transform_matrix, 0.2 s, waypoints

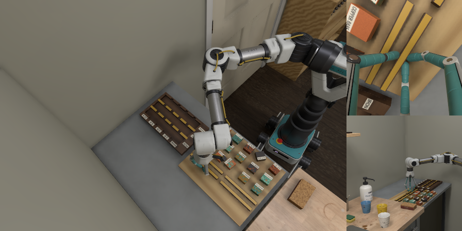R 676 -289 20, 0 0 -100, 99 -15 0, 13, tips 0 -16 199, 8 7 197, -9 7 198. Base. Camera 965 -90 1145, -33 -37 -87, -61 79 -11
matrix: 0.152 0.988 0.002 0.676 0.988 -0.152 -0.002 -0.289 -0.002 0.002 -1.000 0.020; gripper: 0.013; thumb: 0.000 -0.016 0.199; index: 0.008 0.007 0.197; middle: -0.009 0.007 0.198
base: 0.000 0.000 0.000

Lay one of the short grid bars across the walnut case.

matrix: 0.152 0.988 0.002 0.676 0.988 -0.152 -0.002 -0.289 -0.002 0.002 -1.000 0.023; gripper: 0.000; thumb: 0.000 0.000 0.193; index: -0.005 -0.004 0.192; middle: 0.006 -0.004 0.191
